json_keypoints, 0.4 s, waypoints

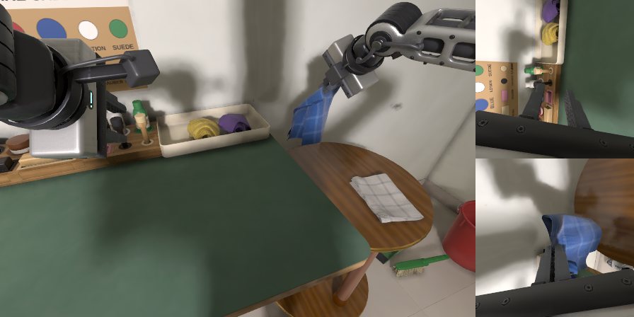R 643 -328 932, 72 1 -70, -64 -38 -67, 3. L 446 107 977, 76 -8 -64, -64 7 -77, 34. Base. Head -10 37. Camera 126 -15 1135, 79 -14 -60, -17 -99 0
{"right": {"points": [557.0, -329.8, 1016.0, 650.6, -323.6, 940.1, 635.7, -332.5, 924.6]}, "left": {"points": [354.5, 115.6, 1053.8, 429.1, 108.4, 956.3, 463.2, 104.8, 997.4]}, "base": [0.0, 0.0, 0.000], "head": [-0.173, 0.645]}

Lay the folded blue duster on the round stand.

{"right": {"points": [620.3, -322.8, 900.7, 713.0, -353.4, 830.1, 699.3, -354.9, 815.6]}, "left": {"points": [354.5, 115.6, 1054.0, 429.0, 108.4, 956.5, 463.2, 104.8, 997.6]}, "base": [0.0, 0.1, 0.000], "head": [-0.173, 0.643]}
